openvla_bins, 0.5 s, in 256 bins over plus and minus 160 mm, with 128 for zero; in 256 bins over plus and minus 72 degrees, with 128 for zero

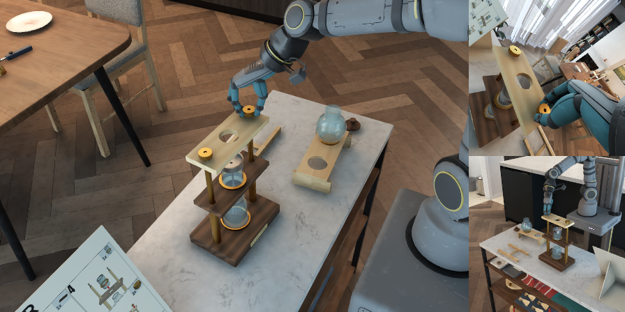R 29 -91 879, 6 73 68, -99 -6 16, 16, tips 13 24 105, 18 53 106, 3 54 106. Base. Camera 843, -5 -72 -69

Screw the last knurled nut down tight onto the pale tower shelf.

127 128 128 132 186 184 5 128 128 128 128 128 128 128 128 128 128 128 128
